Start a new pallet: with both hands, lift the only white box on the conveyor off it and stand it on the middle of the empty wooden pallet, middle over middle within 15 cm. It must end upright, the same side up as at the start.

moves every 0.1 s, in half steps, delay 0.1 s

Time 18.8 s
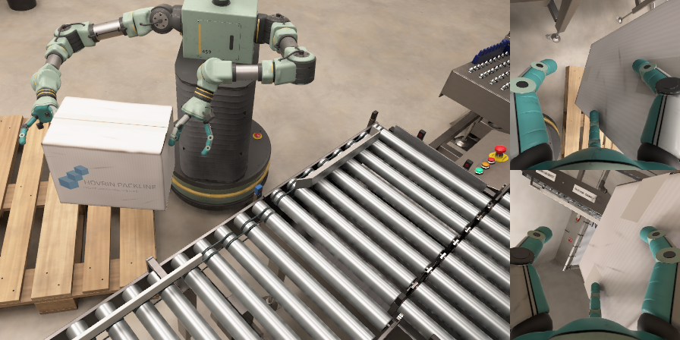C546 R352754518523518404597496523135t500425646i566539646m436538646e345740645 L458750511465576445450435442120t500567647i559466647m442465646e549699554

R465588554497510495500m486536482 L387584511498522508500t500520494
R469590556495510495500i491524495 L388586516498522508500m459507484
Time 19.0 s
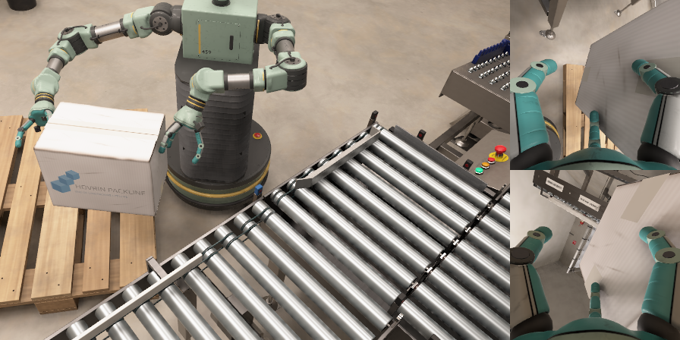C546 R347760522520518404598496520135t500425646i565539646m435538647e347747650 L453756511462576447448435444120t500567647i559466647m441464646e543705553

R471592555495510497500 L389586518498522508500t500521494
R477594556495510497500i491524496 L391588520498522508500t500522494m459508484
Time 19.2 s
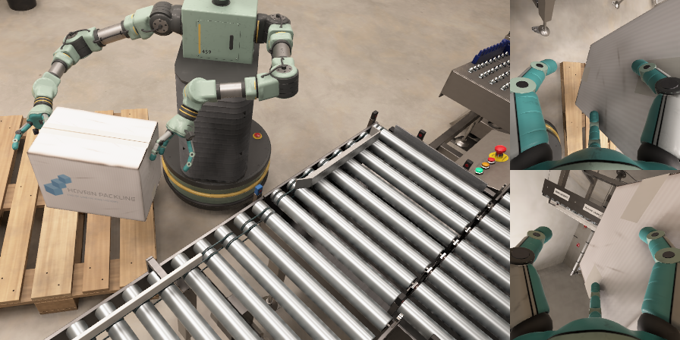C546 R340772529514518403599496514135t500425646i566539646m435539647e351754654 L444768511459576450445435447120t500567647i559466647m441464646e537712553

R481594557495510497500i490523496m486535481 L394588523498522508500
R488594561495512495500m486535481 L399590530498522508500
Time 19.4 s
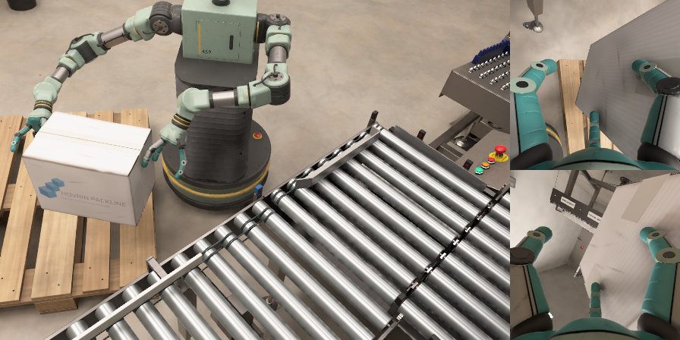C546 R334781534509518402600497509135t500425646i566540646m435538647e355761658 L438777511456576452442435450120t500567647i559466647m440464646e532719554

R496594563495512495500i490522496 L404590536500522508500t500523494
R503592566495510497500m486534481 L410590543500520510500
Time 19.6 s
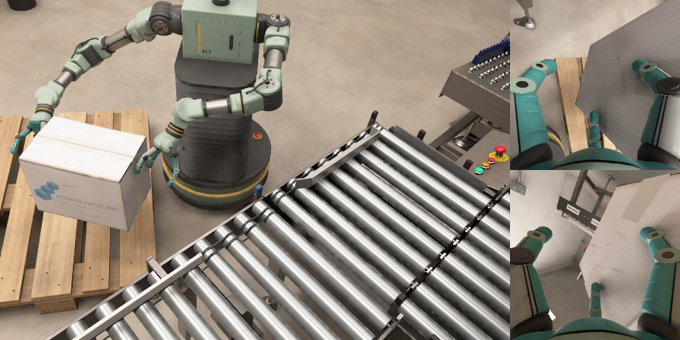C546 R331788539505518402600496504136t500425646i566540646m435539647e359768661 L433784512455576453440435453121t500567647i559466647m440464646e527726555

R511592570495510497500i489521496 L417588551500520510500m461509484
R521590572495510497500m487533482 L425586559500522510500t500522493
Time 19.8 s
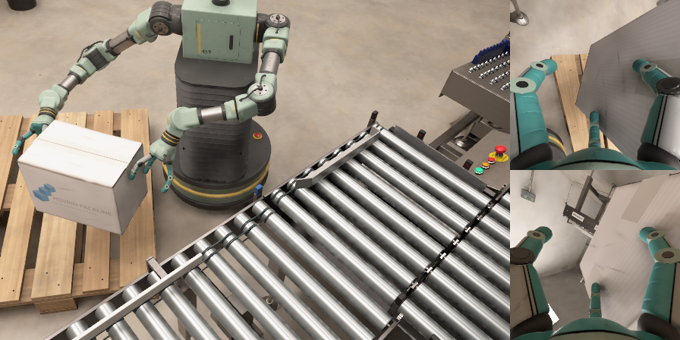C546 R328797546500519402600496499136t500425646i566540646m435539646e364773665 L429793513452576456438435456122t500568647i559466647m440463646e523734557

R530590575493510496500m487533483 L434584565500522508500t500505499i497502500m490507498
R541588573492508498500i489520497 L443584571502520509500t500496501i492505502m505507502e458570532
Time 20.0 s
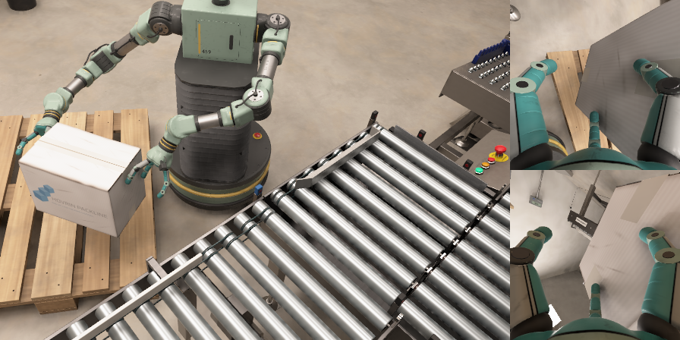C546 R326806554495519402600496494136t500425646i565539646m434540645e370779669 L426802516450576458436435459122t500569646i559466647m440464646e521740559

R547588572492506498500m488532484 L452586575502518509500t500493501i490506501m510509502e466570533
R550588567494506499500i489519498m487530485 L461590579501520506500i494504501m506511502
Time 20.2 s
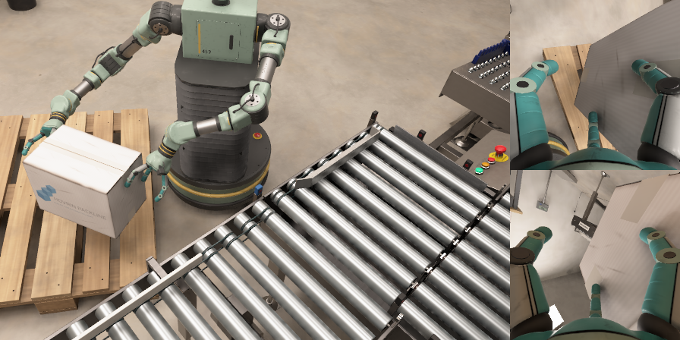C546 R328818564491518402599496490136t500425646i565540646m436544645e378784672 L424813521447575461436434460102t500554648i552470648m450462648e520746561

R550588559494506499500i490518498m487529485 L468594579499522506500t500509500i500500499m497508500
R551592548494506499500i490517498m486525486 L473596576499520504500t500514500i504498500m492505500
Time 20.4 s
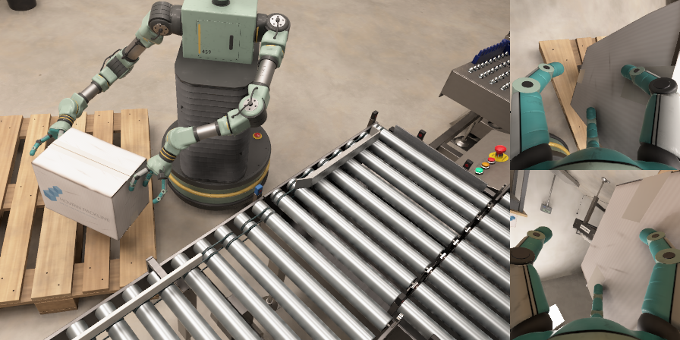C546 R329825570489518402599496488136t500425646i564541646m437545645e384788674 L424820524446575462435434462094t500550647i550471648m454464648e520752564

R549594536i490516498m485524487 L474596570499520504500t500516500i505497500m490504500
R545586518495502497500i490515498 L472586561t500517499i504497499m489504499
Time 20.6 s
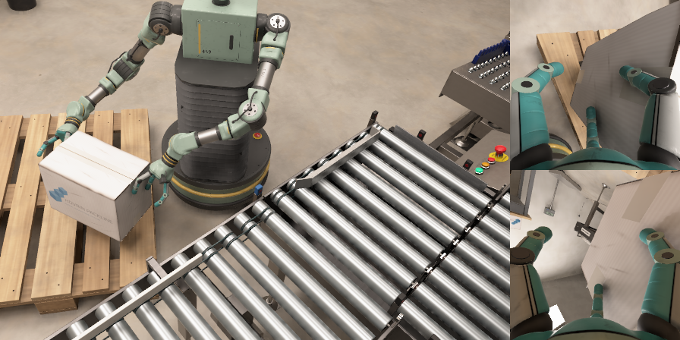C546 R332837578486518403599496485136t500425646i564541647m437544645e389792673 L425832529445575464435434463096t500549648i554469648m455464648e520759567

R540574503m485523488 L468574552t500518499i503498499m488503499
R533554489i491514498m485522488 L464554543i503499499
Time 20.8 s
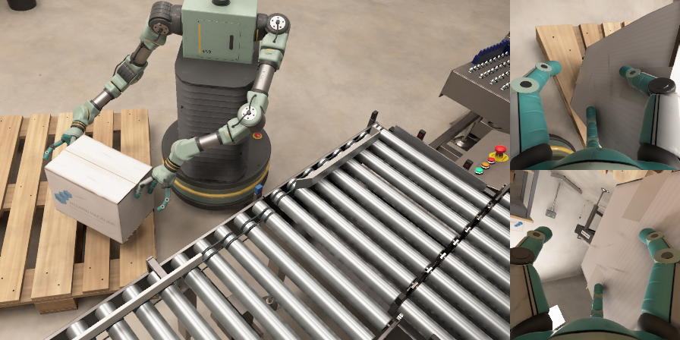C546 R333843580485518403599496484135t500425646i564540647m437544646e391794670 L426838530444575464434434464098t500548647i555468647m454464648e519765571

R529536482m485521488 L463536539t500519499i502499500
R525516479m486523488 L461514536t500520499i502499500m488503499
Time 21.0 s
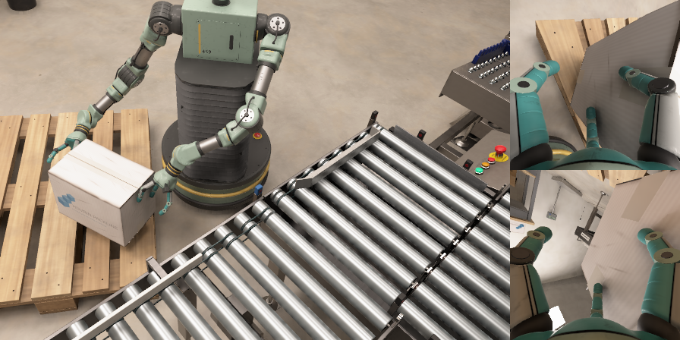C546 R334850581485518403599496484133t500425646i563538647m437542646e391795666 L426845531444575464434434464099t500548647i557467647m454464648e517767574

Ri493516498m485523488
Rm485522488
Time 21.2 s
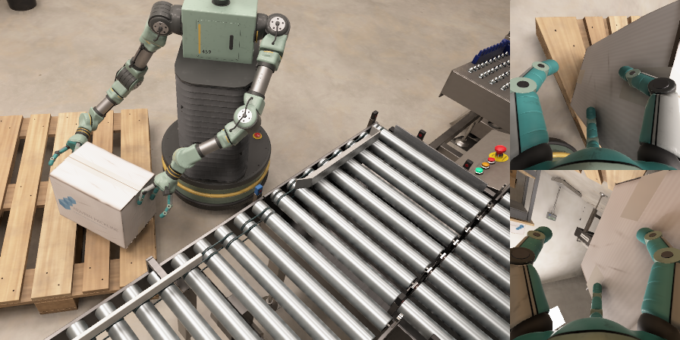C546 R334851581485518403599496484133t500425646i563537647m437542646e391795664 L426847531444575464434434464100t500548647i558467647m453464648e516768575

R524488477m485522488
Ri494518497m485522488
Rm484521488
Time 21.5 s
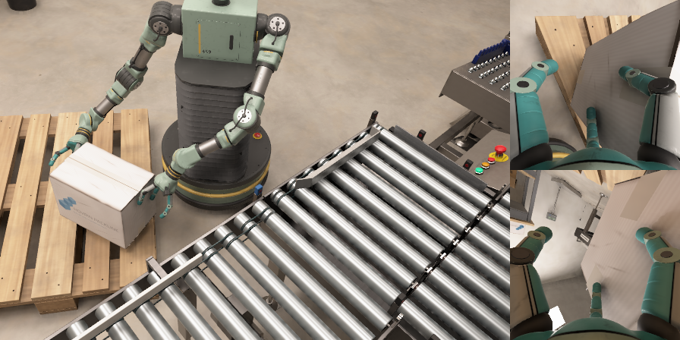C546 R334851581484518403599496483132t500425646i562536647m436540647e391795664 L426847531444575464434434464100t500548647i558467647m453464648e516768575

R523498479i495519497m484521488e511518486 L462494532e475500503
R523512479i496519497m484520489e511534486 L462510532e475516503
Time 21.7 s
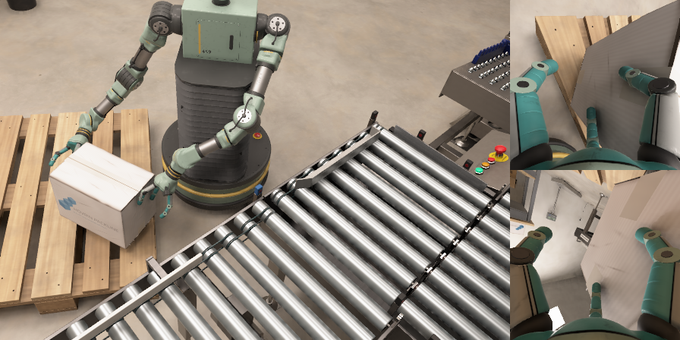C546 R335852581484518403599496484132t500425646i563535647m436539647e391795664 L426847531444575465434434464100t500548647i558467647m453464647e516768575

R523532479e510548484 L462530532e474536506
R523548479i496520497e505554477 L462544532e473552512
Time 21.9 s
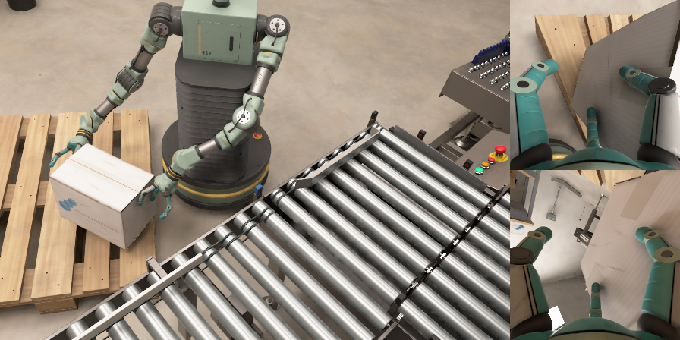C546 R335857581484518403599497484133t500425646i564535647m435538647e391799663 L426852531444575465434434464100t500548647i558467647m453464647e516771575

R521548478m485521489e503554478 L462544532e473552512
R521542478i495521496e505554485 L462538532e475550509
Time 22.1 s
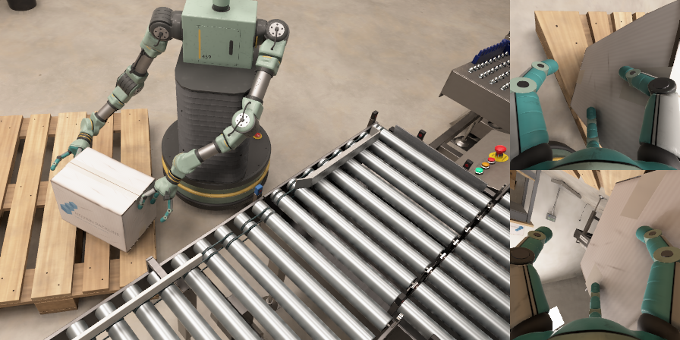C546 R335862581484518403599497483134t500425646i565535647m435538647e391803662 L426858532444575465434434464100t500548647i558467647m453464647e515776575

R521536478i495521496e506554491 L462532532e480548506
R523534479m486521489e508554492 L462532530e480548506
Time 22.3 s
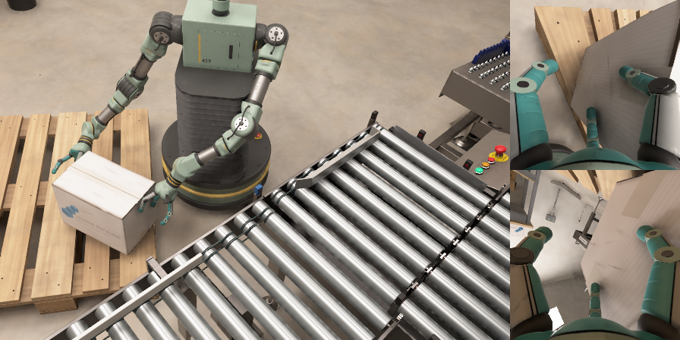C546 R335865581484518403599497484134t500425646i566536646m434538647e391808662 L426861532444575465434434464100t500548647i558467647m453464647e515781575

R523528479i494522497m486521489e511554498 L462526530e483544504
R521514478i493521497m487522489e511544505 L464514531e485534501
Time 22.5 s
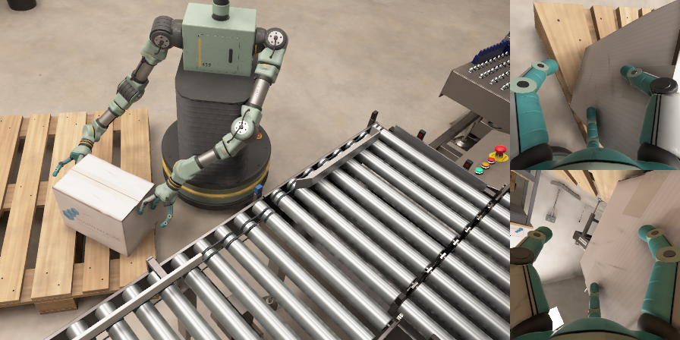C546 R334870581484518403599497483134t500425646i566536646m434534647e391812662 L425864532443574465435433465104t500555647i558467647m454465647e516785575

Ri492522497
R524494477
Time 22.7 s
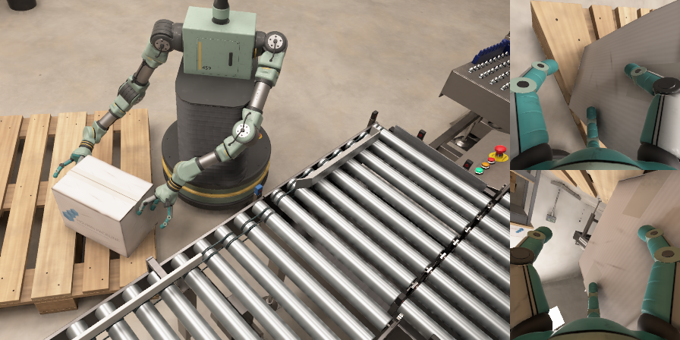C546 R334870581484518403599496483134t500425646i565537647m433534646e391815664 L425865532442574464435432465105t500558647i558467647m454465647e517787574

Rm488525489
Rm489526489
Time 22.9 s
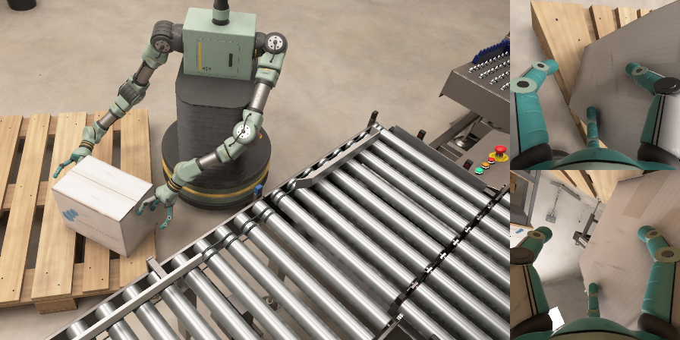C546 R334870581484518403599496483134t500425646i565537647m433534646e391815664 L425865531442573464435432465105t500558647i558467647m454465647e517787574

hold
Rt500499500i493523496m489527489 Lm488499500
R512488482t500493500i499526495m483530487 L480496526i502499500m486499500
R496480491496496499500i500527495m483531486 L498492516t500516501i507496501m482496500
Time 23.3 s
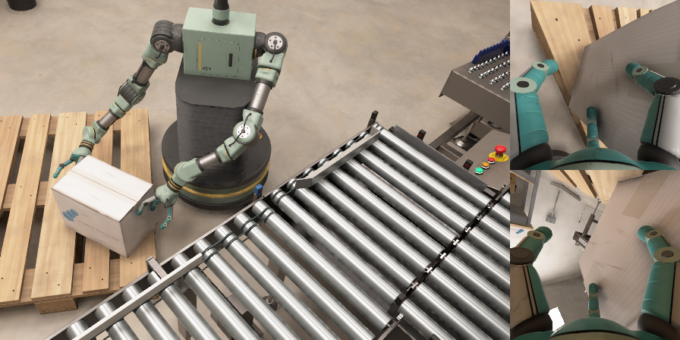C546 R334870581484518403599496483138t500423646i565538647m432536646e391814664 L425865531442574465435432465106t500558647i558466647m454465648e517787574

R474458496498490502500i502526494m485531486 L528482502t500520501i511493500m479495500
R455432500503484505500i499521494 L556472486500510500500t500520499i510494499m478495498
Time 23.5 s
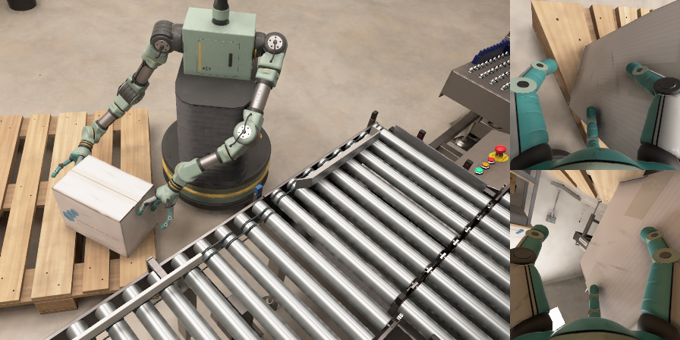C546 R333869581485518403599496484142t500419646i569549646m426546644e388813664 L427865531442574465435433465113t500561649i563464648m452463649e520787573

R441404499510478509500i498510497m495517490 L576462474502506500500t500518497m476495496
R440386495517474514500i501491503m499505497 L592462465504502499500t500511497m482498495
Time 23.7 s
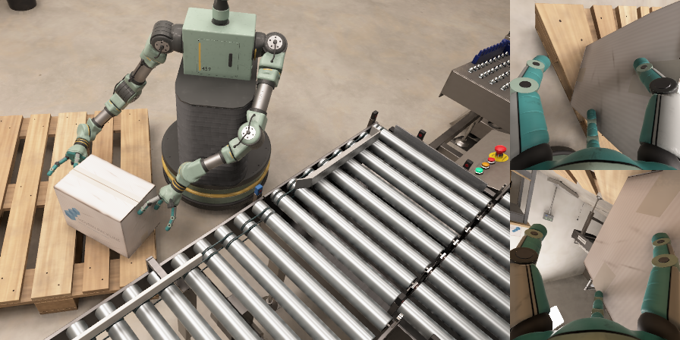C546 R327861581492520402600498492142t500418646i567564641m419565634e382809666 L434861529441574467434432467142t500579647i570459647m433459647e527784569

R451378483521468517500i503481505m508483510 L584460472506502499500t500505499m495500499e578450462
R465376472521466517500i502481504m509477512 L577460478506502499500t500500501m501501500e567448466
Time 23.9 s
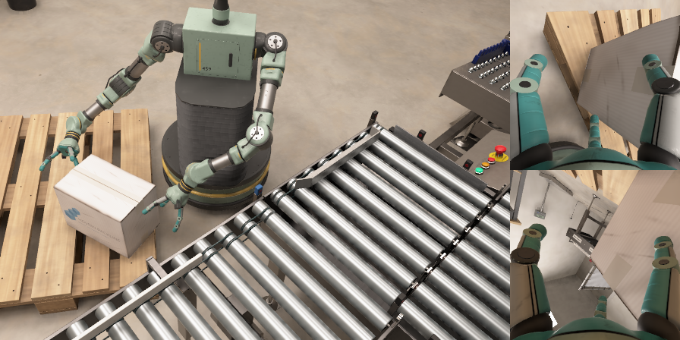C546 R323853581498524403600502498142t500418646i569557643m419565635e374801671 L440859527441574468434433466142t500584646i570459646m426458645e535781566

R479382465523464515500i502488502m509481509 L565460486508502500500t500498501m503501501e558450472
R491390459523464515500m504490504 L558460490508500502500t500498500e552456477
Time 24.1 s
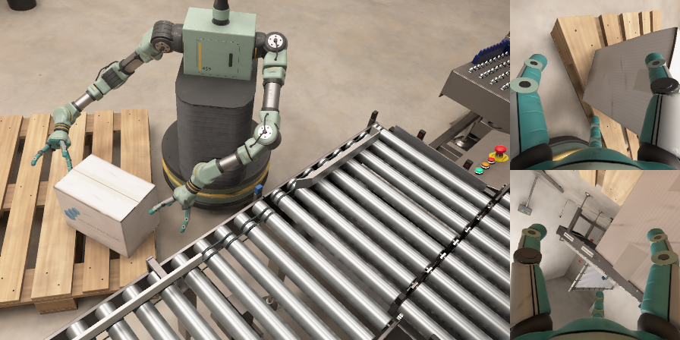C546 R320842578507530405599507509142t500418646i570544646m426548644e366793672 L447856525441575470433434466142t500584647i571459646m428459646e541776563

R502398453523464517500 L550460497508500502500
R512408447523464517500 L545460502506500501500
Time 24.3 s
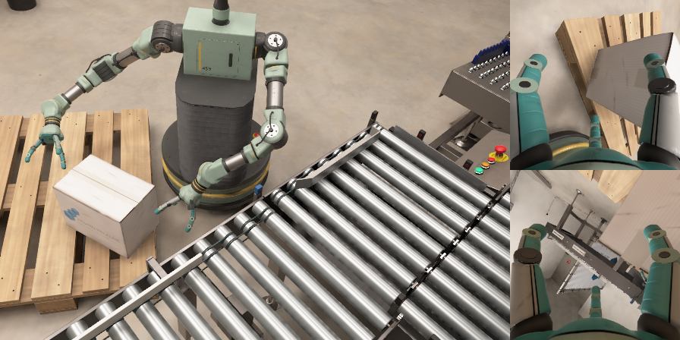C546 R320831573518540410596512524142t500418647i571542646m428542646e358784671 L453851524440575472434434463142t500582647i571459646m428459646e546772561

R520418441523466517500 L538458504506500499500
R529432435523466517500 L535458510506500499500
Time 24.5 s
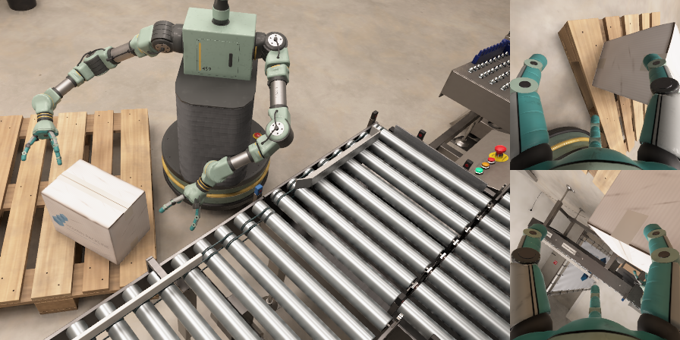C546 R322824568525548416592515535142t500418646i571541646m428542646e353775667 L456848525440576474434435462142t500582646i571459646m428459646e550769560

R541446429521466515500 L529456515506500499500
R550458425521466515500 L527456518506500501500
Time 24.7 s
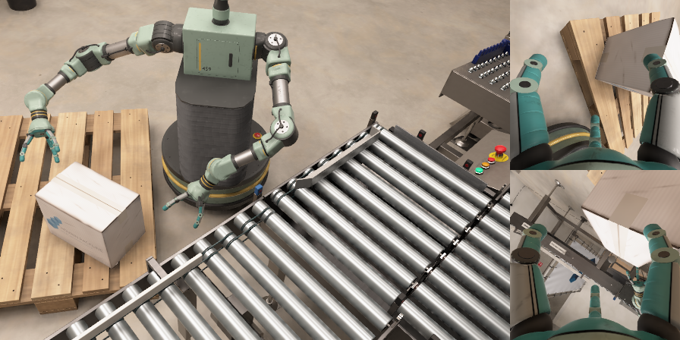C546 R324820563529553420589516544142t500418646i571541646m429541646e349768661 L458845525441576475434436461142t500582646i571459646m428459646e553766560

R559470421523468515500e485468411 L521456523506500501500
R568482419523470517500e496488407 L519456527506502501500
